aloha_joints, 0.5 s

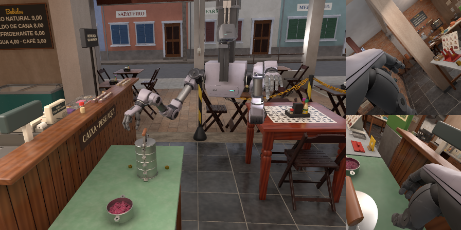R joints 39 21 89 5 -84 31, 653 -456 1065, 23 6 -97, 82 -55 16, 39, tips 15 20 124, 23 74 125, 5 74 125, -11 40 66, -27 38 59. L joints 52 3 126 0 -106 0, 566 291 1299, 57 4 -82, -82 -2 -57, 96, tips 15 12 123, 26 -105 124, 5 -106 125, -16 -106 122, -40 -102 103. Torso joints 459. Base. Camera 1883 248 1601, -89 -32 -31, -33 94 -3
[0.900, 0.053, 2.199, 0.005, -1.851, 0.005, 1.00, 0.015, 0.012, 0.123, 0.026, -0.105, 0.124, 0.005, -0.106, 0.125, -0.016, -0.106, 0.122, -0.040, -0.102, 0.103, 0.686, 0.374, 1.551, 0.084, -1.460, 0.547, 0.41, 0.015, 0.020, 0.124, 0.023, 0.074, 0.125, 0.005, 0.074, 0.125, -0.011, 0.040, 0.066, -0.027, 0.038, 0.059, 0.459, 0.000, 0.000, 0.000]

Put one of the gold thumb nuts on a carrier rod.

[0.901, 0.052, 2.198, 0.002, -1.851, 0.003, 1.00, 0.015, 0.012, 0.123, 0.026, -0.105, 0.124, 0.005, -0.106, 0.125, -0.016, -0.106, 0.122, -0.040, -0.102, 0.103, 0.603, 0.531, 1.293, 0.547, -1.224, 0.276, 0.41, 0.015, 0.020, 0.124, 0.023, 0.074, 0.125, 0.005, 0.074, 0.125, -0.012, 0.040, 0.065, -0.027, 0.038, 0.059, 0.459, 0.000, 0.000, 0.000]
